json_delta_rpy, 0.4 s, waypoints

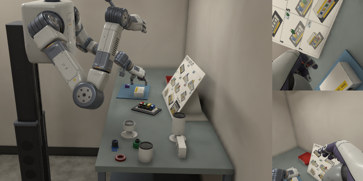R 406 -67 493, -20 75 -63, 84 46 28, 96, tips 15 -12 123, 21 106 124, 4 106 125, -13 107 122, -28 104 102. L 460 373 90, 5 49 -87, -99 10 0, 49, tips 15 -3 125, 15 -91 126, 6 -44 74, -10 -40 66, -22 -39 60. Base. Camera 447 -1429 700, 0 94 -34, 100 1 2

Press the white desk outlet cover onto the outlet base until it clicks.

{"right": {"position": {"x": -0.1, "y": 0.1, "z": 0.0}}, "left": {"position": {"x": 0.2, "y": 7.5, "z": -17.3}, "rotation": {"roll": -0.8, "pitch": 0.0, "yaw": -1.2}, "thumb": {"thumb_x": 0.0, "thumb_y": 0.2, "thumb_z": 0.0}, "index": {"index_x": 0.0, "index_y": -0.2, "index_z": 0.0}, "middle": {"middle_x": 0.0, "middle_y": 0.0, "middle_z": -0.7}, "ring": {"ring_x": 0.0, "ring_y": -0.1, "ring_z": 0.1}, "little": {"little_x": 0.6, "little_y": 0.2, "little_z": 0.1}}, "base": {"forward": 0.0, "left": -0.6, "turn_left": 0.0}}
